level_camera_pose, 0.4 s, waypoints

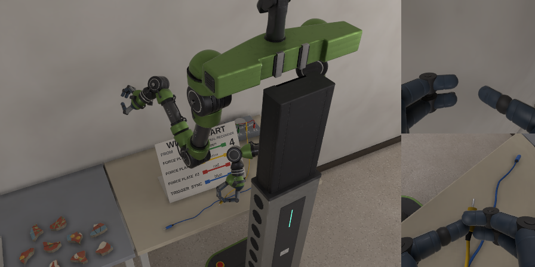R 59 1441 1201, -54 68 -49, -84 -42 34, 0, tips 0 -7 128, 12 2 127, -12 12 132. L -399 1055 1505, -77 35 53, -22 63 -74, 22, tips 0 20 129, 12 -19 131, -12 -19 130. Base. Camera 1487, -2 65 76, 100 3 0
R515860550446568451416458534000t500500500i500500500m500500500 L400764626423535553478563426022t500500500i500500500m500500500 B500500500

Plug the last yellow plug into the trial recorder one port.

R528853558445574461422471555000t500505497i500499499m500488493 Lt500501500m500499500
